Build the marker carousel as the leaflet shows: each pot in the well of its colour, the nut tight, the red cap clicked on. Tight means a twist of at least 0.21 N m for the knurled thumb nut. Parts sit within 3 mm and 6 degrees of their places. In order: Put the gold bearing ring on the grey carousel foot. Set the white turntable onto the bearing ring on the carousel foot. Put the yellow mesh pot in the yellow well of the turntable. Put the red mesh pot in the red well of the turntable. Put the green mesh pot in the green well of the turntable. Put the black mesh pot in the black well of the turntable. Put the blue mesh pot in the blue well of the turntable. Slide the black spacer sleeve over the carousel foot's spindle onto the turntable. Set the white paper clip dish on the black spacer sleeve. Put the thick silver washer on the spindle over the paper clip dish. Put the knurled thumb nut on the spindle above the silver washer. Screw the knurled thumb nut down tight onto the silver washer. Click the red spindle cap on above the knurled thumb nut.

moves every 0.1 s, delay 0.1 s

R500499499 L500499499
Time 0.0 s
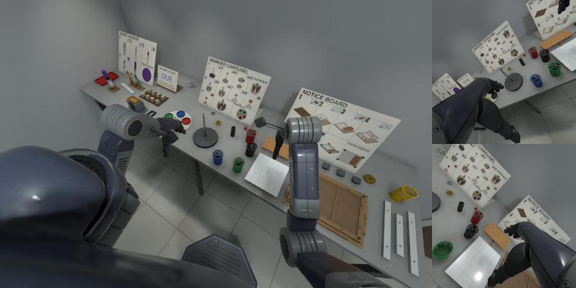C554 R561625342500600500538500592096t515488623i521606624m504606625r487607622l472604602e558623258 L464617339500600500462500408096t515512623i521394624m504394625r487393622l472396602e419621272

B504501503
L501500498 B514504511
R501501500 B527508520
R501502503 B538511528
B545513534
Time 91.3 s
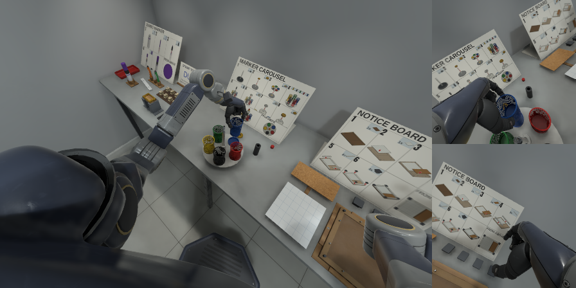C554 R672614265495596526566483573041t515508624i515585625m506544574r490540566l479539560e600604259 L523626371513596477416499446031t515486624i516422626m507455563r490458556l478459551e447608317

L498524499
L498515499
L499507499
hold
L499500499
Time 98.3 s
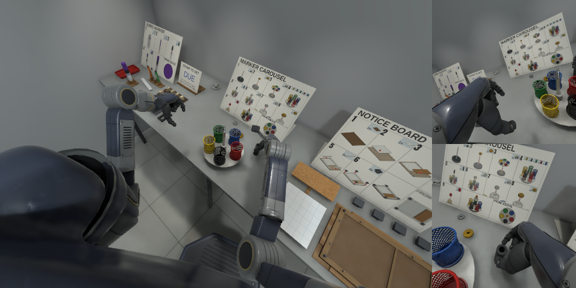C554 R552653360469591529567500574016t515526625i515569625m506544574r490540566l479539560e529622251 L464613368526596507462517409042t515492625i515415626m507456574r490460566l479461559e431623288

Rt500505500i500496500
Rt500505500i500496500
Rt500501499i500499500
Rt500506498i500494499m500500499r500500499l500500499
Rt501511496i502489497m500500497r500500497l500500497
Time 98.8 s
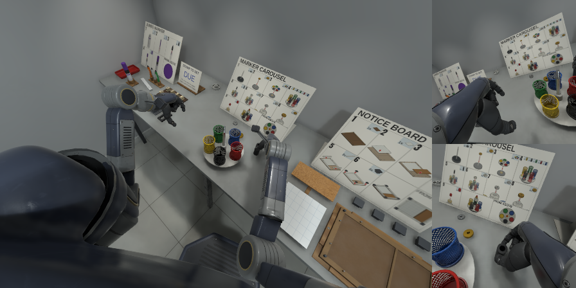C554 R552653360469591529567500574011t515529625i515567626m506544574r490540566l479539560e529622251 L464613368526596507462517409042t515492625i515415626m507456574r490460566l479461559e431623288

Rt501514496i502486496l501500497
Rm500500497r500500497
R500491499t501513496i501486496m500500497r500500497l501501498
R500479499t502513496m500500497r500500497l500500498
R496466499m500500497r500500497l500500498
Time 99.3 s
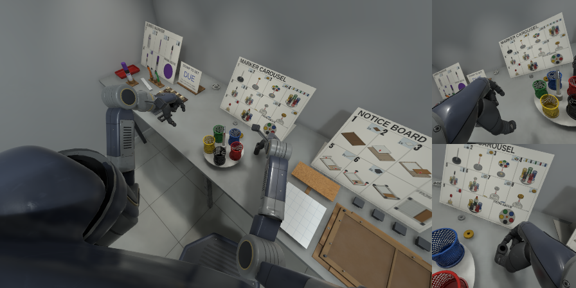C554 R552650360469591529567500574009t514531624i515565625m506544569r490540562l479540556e529622251 L464613368526596507462517409042t515492624i515415626m507456574r490460566l479461559e431623288

R490458498m500500497r500500497l500500498e487488511
R481454498
R475456497m500500497r500501497l500501498
R471459497
R469461498 L501499499
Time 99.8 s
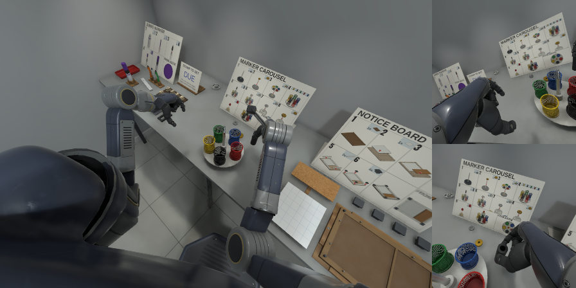C554 R543628359469591529567499574009t515531624i515565625m507544565r490541558l479541553e523616256 L464613368526596507462517409042t515492625i515415626m507456574r490460566l479461559e431623288

R468462498500500501500m500501498r499501499l500501498
R467462497
R467462497
R467463497r500502499e480477508
R470468497
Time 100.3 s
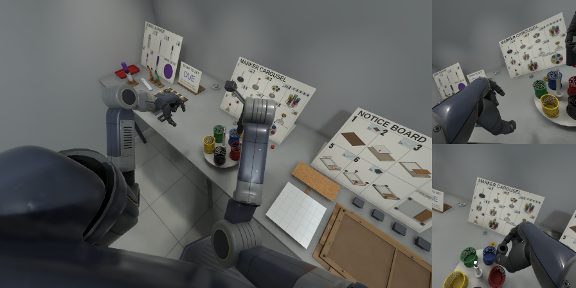C554 R525608359469590529568500574009t515531624i515565625m507545563r490542556l478542551e514607260 L464613368526596507462517409042t515492625i515415626m507456574r490460566l479461559e431623288

R474474497500500500500
R484486498
R492497499
R498503499
R500502498
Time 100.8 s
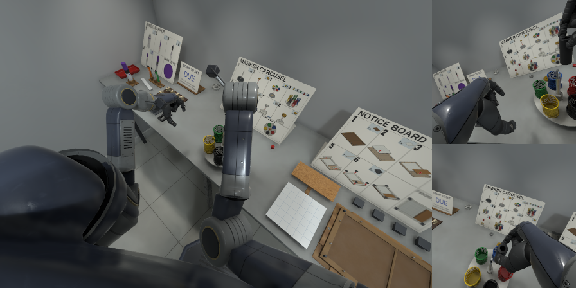C554 R515599358469591529568500574009t515531624i515565625m507545563r490543556l478542551e508600261 L464613368526596507462517409042t515492625i515415626m507456574r490460566l479461559e431623288

R501501498
hold
hold
R494502503
R487504507500500499500
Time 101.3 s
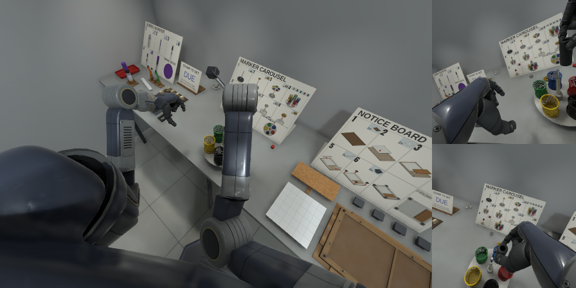C554 R515600358469590529568500574009t515531624i515565625m507545563r490543556l478542551e508601261 L464613368526596507462517409042t515492624i515415626m507456574r490460566l479461559e431623288

R489506506
R494508502500500499500
R498512499
R500515499
R501519498
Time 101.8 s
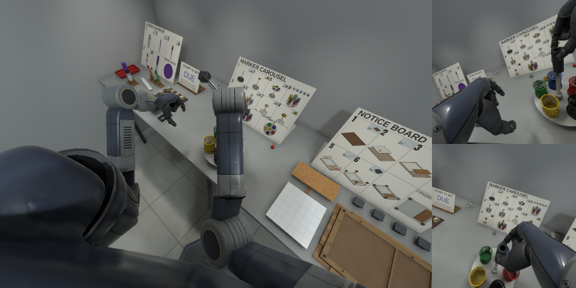C554 R510604361470591529568499574009t516531624i515565625m507545563r490543556l478542551e508602260 L464613368526596507462517409042t515492625i515415626m507456574r490460566l479461559e431623288

R501520499
R501515499
R501510498
R500506498
R500504498
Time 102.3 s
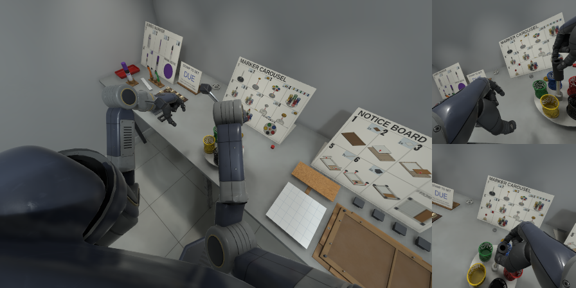C554 R511613361470591529568499574009t515531624i515565625m507545563r490543556l478542551e510606257 L464613368526596507462517409042t515492625i515415626m507456574r490460566l479461559e431623288

R501504499
R501504499
hold
hold
R501501498
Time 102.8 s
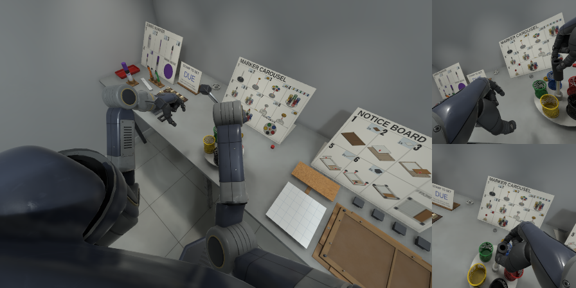C554 R510614361470591529568499574009t516531624i515565625m507545563r490543556l478542551e511606258 L464613368526596507462517409042t515492625i515415626m507456574r490460566l479461559e431623288

R501498498
R501495499
R501493499
R501493498
R501495498t501512497
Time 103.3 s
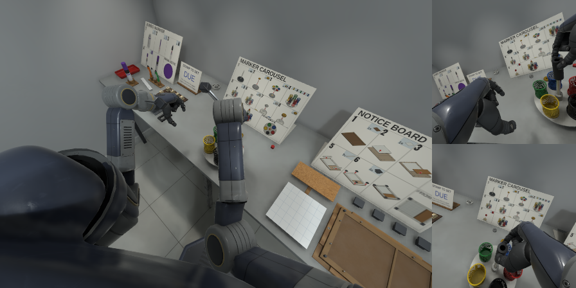C554 R510612361470591528568499574009t515531624i515565625m507545563r490543556l478542551e510606258 L464613368526596507462517409042t515492625i515415626m507456574r490460566l479461559e431623288

hold
R500499499
hold
hold
R501502498503500499500
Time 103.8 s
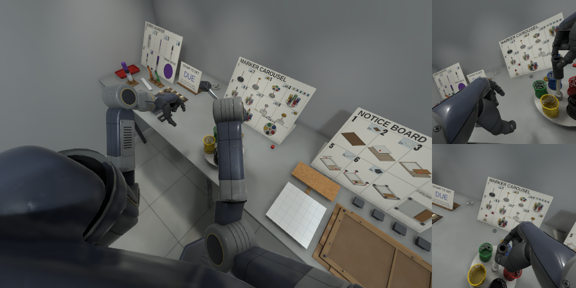C554 R510611361470591528568499574009t515531624i515565625m507545563r490543556l478542551e510605258 L464613368526596507462517409042t515492625i515415626m507456574r490460566l479461559e431623288

R501505498505500498500
R500506498e501506492
R500505498
R500505499
R501504499
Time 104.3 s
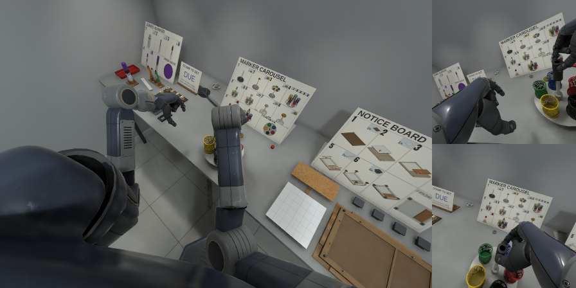C554 R510614361472590532567495574009t515531624i515565625m507545563r490543556l478542551e511608255 L464613368526596507462517409042t515492625i515415626m507456574r490460566l479461559e431623288

R501502499
hold
hold
hold
R501511498
R501523498501500500500
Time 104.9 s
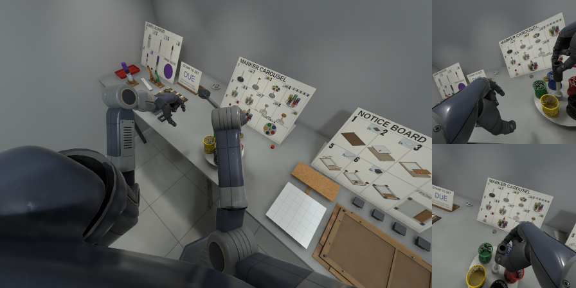C554 R510615361472590532568495574009t515531624i515565625m507545563r490543556l478542551e511608255 L464613368526596507462517409042t515492625i515415626m507456574r490460566l479461559e431623288

R501532499
R501535499
R501534498
R500529498
R500518499
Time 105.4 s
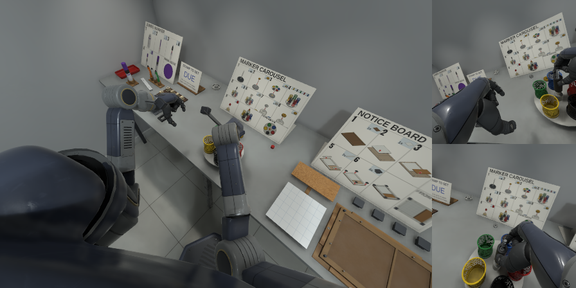C554 R511632361472590533568494574009t515531624i515565625m507545563r490543556l478542551e516615250 L464613368526596507462517409042t515492625i515415626m507456574r490460566l479461559e431623288

R501508499
hold
hold
hold
Rt500506498i501493498 L506499492
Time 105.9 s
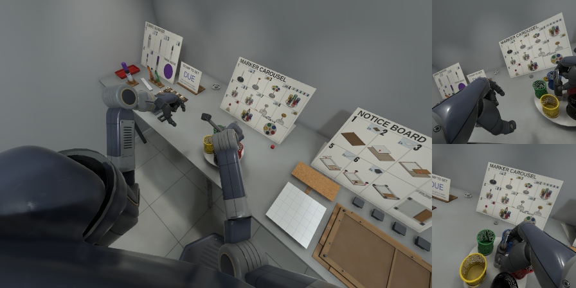C554 R511637361472590533568494573009t515531624i515565625m507545563r490543556l478542551e518617249 L464613368526596507462517409042t515492625i515415626m507456574r490460566l479461559e431623288

R500499499t499500500i500499500 L512498483
Rt500498500i500501500 L519497475
R501497498t500497500i500503500 L522496471
R503489497t500497500i500504500 L520496473
R506479494t500494500i500505500m500499503r500499502l500499501e494495501 L516497479
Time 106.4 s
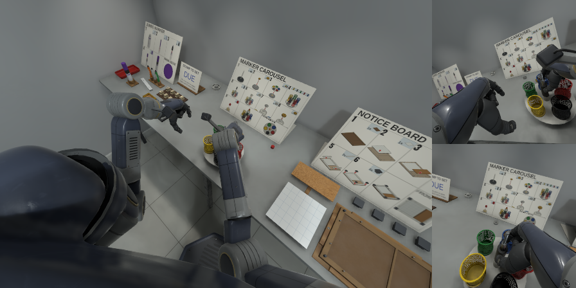C554 R511636361472590533568495574013t515528624i515568625m507545563r490543556l478542551e518616249 L472612358526596508462517409042t515492624i515415626m507456574r490460566l479461559e435626283

R514470489500501500500i500503500m500499507r500498505l501498505 L511498486e502502494
R524467484m500498507r500499504l500499504 L507498491e500501496
R534472482499502500500m500500506r500498506l501498504 L503499495e500501499
R541480482498504499500t500499500m500500505r500499505l500499504
R545485484497505499500m500500502l501499504
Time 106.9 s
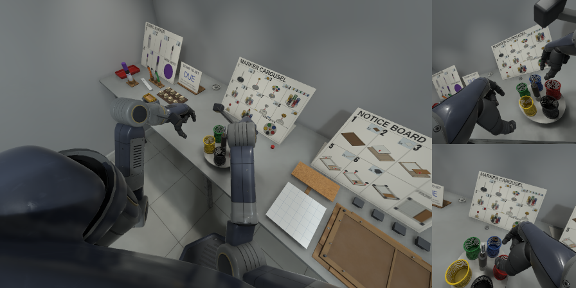C554 R523621354473590533570495572020t515523624i515571625m507543571r490541562l479539556e516616249 L476612352526596507462517409042t515492625i515415626m507456574r490460566l479461559e438627280

R545488485497505499500m500500502r500500502
R546489485497505499500r500500502 L500499499501500500500
R546489485497505499500l500500501
R546489485497505499500e504496513
R547490485497506499500e504494515
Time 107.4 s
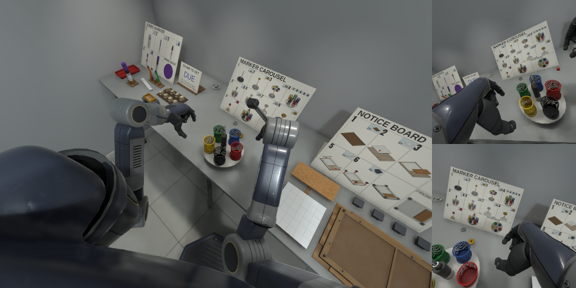C554 R548615346477593530576497565020t515522624i515572625m507543574r490541566l479539559e520616253 L476611352526596508462518409042t515492624i515415626m507456574r490460566l479461559e438628280

R546490486497506499500e506494517
R546489486497505499500e509493519
R546489485497505499500e511492520
R545490485498505500500e511491520
R539491487498504500500
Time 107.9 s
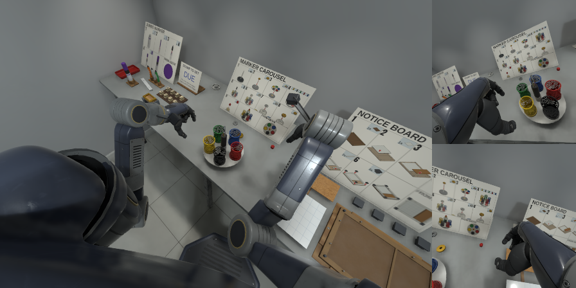C554 R573610339482594527582500557020t515522624i515572625m507543574r490541566l479539560e524613262 L476611352526596508462518409042t515492625i515415626m507456574r490460566l479461559e438628280

R530492490498503499500
R520495493499503499500
R512497495
R506498497
hold
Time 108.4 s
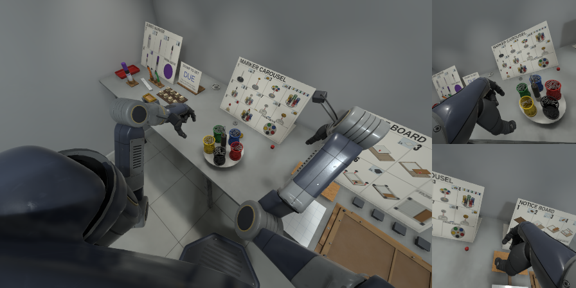C554 R586607335483595526585500553020t515522624i515572625m507543574r490541566l479539560e528610269 L476611352526596508462518409042t515492624i515415626m507456574r490460566l479461559e438628280

R500500499
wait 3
B500502500
B502509500
B503518500
B505528500
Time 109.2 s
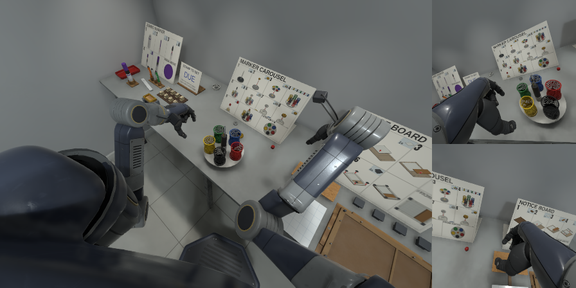C554 R585607335483595526585500553020t515522624i515572625m507543574r490541566l479539560e527610270 L476611353526596508462518409042t515492625i515415626m507456574r490460566l479461559e437628281

B507537500
B508545500
B509551500
B510556500
B511559500
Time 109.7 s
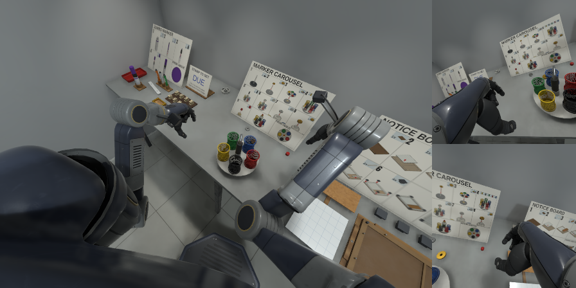C554 R586607335483595526585500553020t515522624i515572625m507543574r490541566l479539560e528610269 L476611353526596508462518409042t515492625i515415626m507456574r490460566l479461559e437628280

B511561500
B511563500
B511562499
B511560499
B510556500
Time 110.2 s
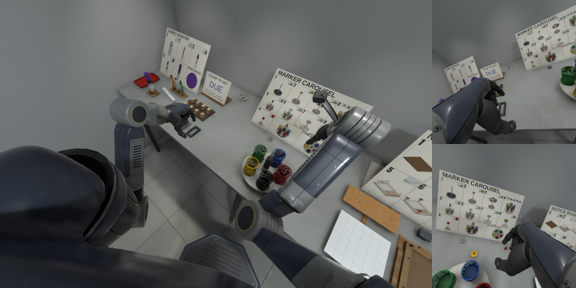C554 R586607335483595526585500553020t515522624i515572625m507543574r490541566l479539560e529610269 L476612352526596508462518409042t515492624i515415626m507456574r490460566l479461559e438628280

B509550500
B507543500
B506536500
B505528500
B504519500
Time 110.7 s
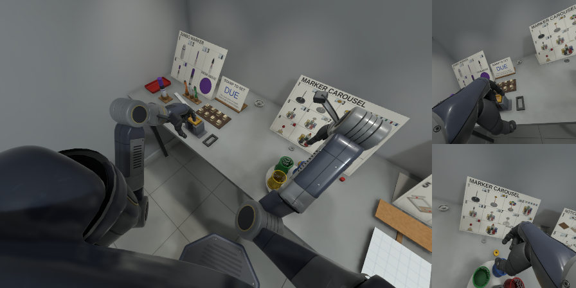C554 R586607335484595526585500553020t515522624i515572625m507543574r490541566l479539560e529610269 L477612352526596508462518409042t515492624i515415626m507456574r490460566l479461559e438628279

B502509500
B502505501
B505508502
B510516503
B516524504
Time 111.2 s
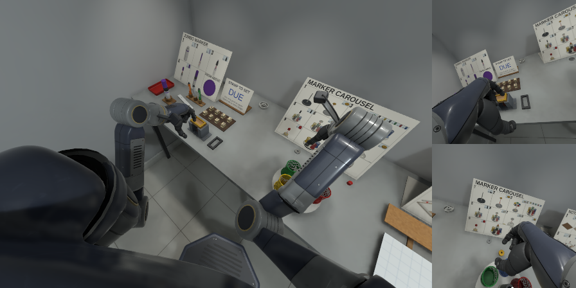C554 R586607335483595527585500553020t515522624i515572625m507543574r490541566l479539560e528610270 L476611353526596508462518409042t515492624i515415626m507456574r490460566l479461559e437628281

B521531506
B525538508
B528544509
B531548510
B533551511
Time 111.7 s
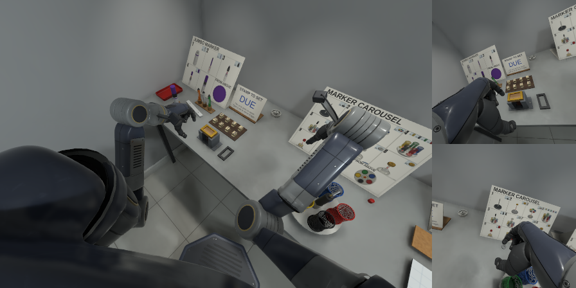C554 R586607335483595526585500553020t515522624i515572625m507543574r490541566l479539560e528610269 L476612353526596508462518409042t515492625i515415626m507456574r490460566l479461559e437628280

B535555511
B537557511
B538558512
B537558512
B536557511
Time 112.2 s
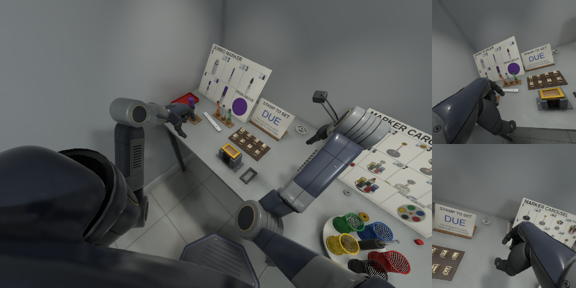C554 R586607335483595526585500553020t515522624i515572625m507543574r490541566l479539560e528610269 L476612352526596508462518409042t515492625i515415626m507456574r490460566l479461559e438628280

B535554511
B533551511
B530547510
B527541508
B523535507
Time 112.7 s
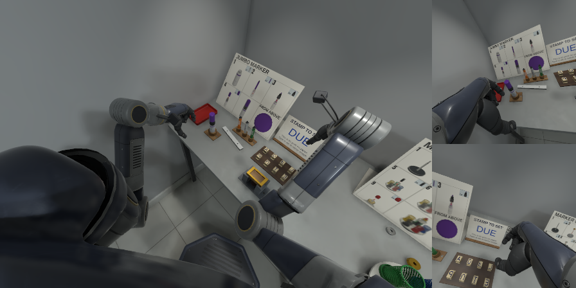C554 R586607335484595526585500553020t515522624i515572625m507543574r490541566l479539560e529610268 L476612352526596508462518409042t515492625i515415626m507456574r490460566l479461559e438628279

B519529506
B514522504
B509514503
B504506501
hold
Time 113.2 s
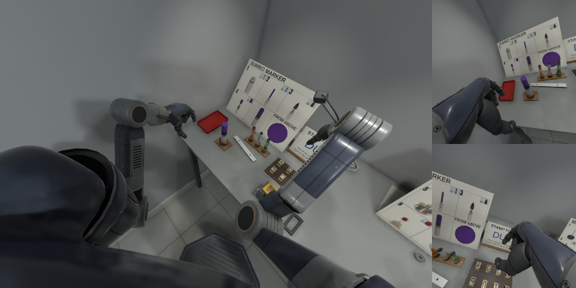C554 R586607334484595526585500553020t515522624i515572625m507543574r490541566l479539560e529610268 L477612352526596508462518409042t515492624i515415626m507456574r490460566l479461559e438628279

hold
hold
hold
hold
hold
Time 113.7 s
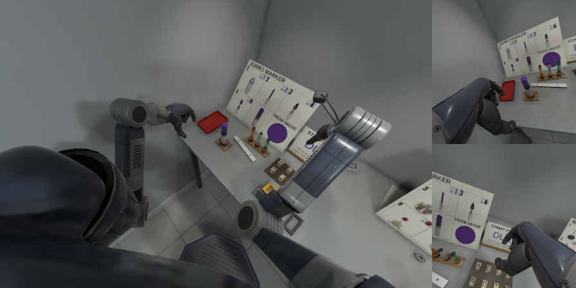C554 R586607335483595526585500553020t515522624i515572625m507543574r490541566l479539560e528610270 L476611352526596508462518409042t515492624i515415626m507456574r490460566l479461559e437628280

hold
hold
R511505496t500493500i500507500
R523512494t500485500i500515500
R535518491
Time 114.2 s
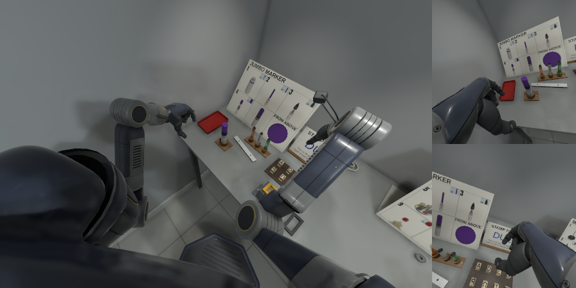C554 R587608335484595526585500553022t515521624i515573625m507543574r490541566l479539560e529610269 L476611352526596508462518409042t515492624i515415626m507456574r490460566l479461559e438628280

R543522489
R547524488
R547524487
R546524487e522502504
R545523488e522500505
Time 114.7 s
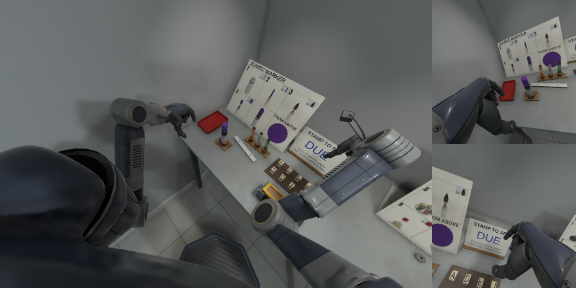C554 R610620330483595526585501553043t515507624i515586625m507543574r490541566l479539560e540614270 L476611352526596508462518409042t515492625i515415626m507456574r490460566l479461559e437628280

R545523489e525500505
R546524489e527499505
R546524494
R546524500
R544523509
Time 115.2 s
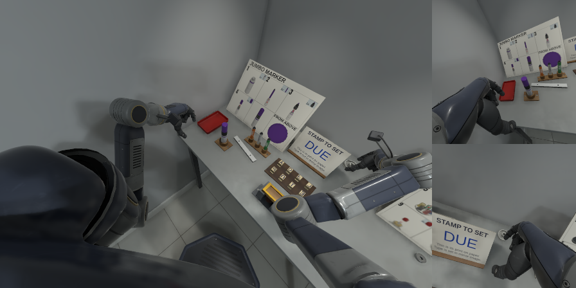C554 R635633325483595526585501553043t515507624i515586625m507543574r490541566l479539560e555613273 L476611352526596508462518409042t515492625i515415626m507456574r490460566l479461559e437628280

R541522519500500499500
R537521528
R532521531501500499500
R523522525
R515521517
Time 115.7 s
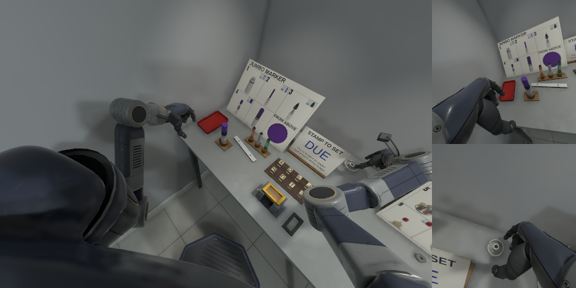C554 R656646336482595526584501554043t515507624i515586625m507543574r490541566l479539560e573605278 L476611352526596508462518409042t515492625i515415626m507456574r490460566l479461559e437628280

R507516508
R501511503
R498506500500500499500
hold
R499499500
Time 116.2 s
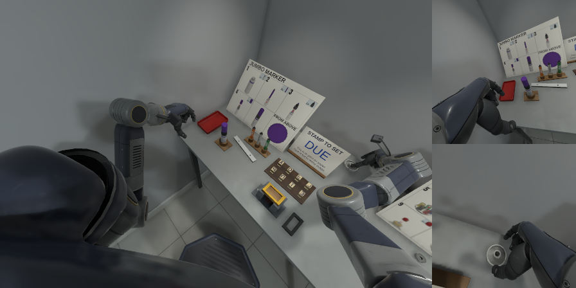C554 R661655341483595526584500554043t515507624i515586625m507543574r490541566l479539560e579603277 L476611352526596508462518409042t515492624i515415626m507456574r490460566l479461559e437628280

hold
hold
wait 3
R498499500
hold
hold
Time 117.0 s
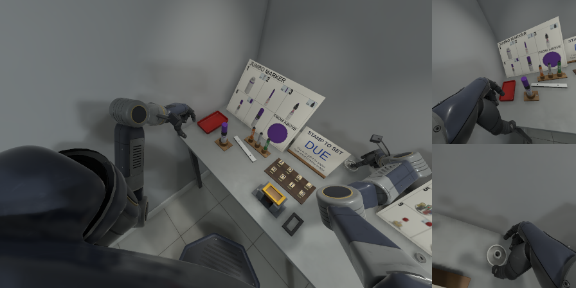C554 R660654341483595526584500554043t515507624i515586625m507543574r490541566l479539560e579603277 L476611352526596508462518409042t515492624i515415626m507456574r490460566l479461559e437628280

hold
R500506499
R500513499
R500520499
R499524500
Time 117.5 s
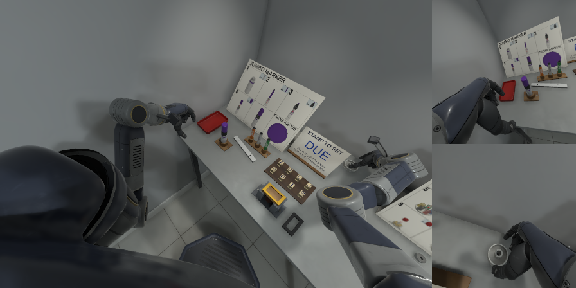C554 R660657341483595526584500554043t515507624i515586625m507543574r490541566l479539560e579604276 L476611352526596508462518409042t515492624i515415626m507456574r490460566l479461559e437628280

R499519500
R500510499
R500504499
hold
hold
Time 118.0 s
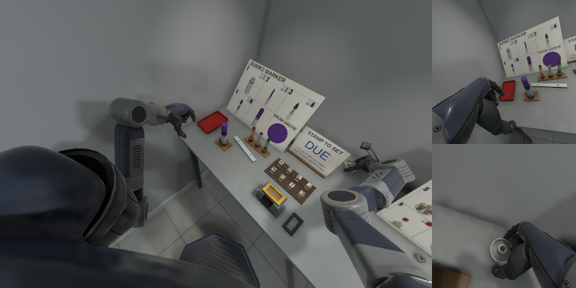C554 R660666341483595526584500554043t515507624i515586625m507543574r490541566l479539560e581605274 L476611352526596508462518409042t515492625i515415626m507456574r490460566l479461559e437628280

Rt500505500i500495500
Rt500506500
Ri500495500
Rt500504500i500495500
Rt500501500i500498500
Rt501507500i501493500m500500499r500500498l500501499
Rt501513499i501488499m500500497r500500497l501500497
